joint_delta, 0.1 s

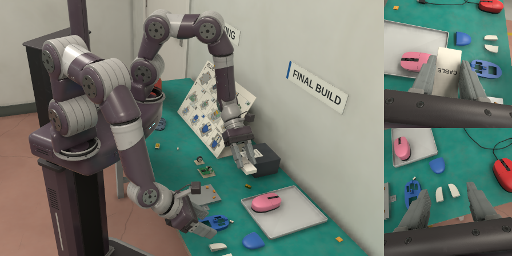R joints 17 0 80 80 103 42 26, 462 -161 968, 57 51 -64, 66 -75 -1, 60. L joints 16 16 57 96 114 45 13, 471 155 970, 58 -50 -64, -66 -75 0, 39. Torso joints 782. Base. Camera 688 -834 1698, -34 78 -52, 90 43 6

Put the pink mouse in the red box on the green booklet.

R500496502503502500498500 L502499500502498502500497 B498502502
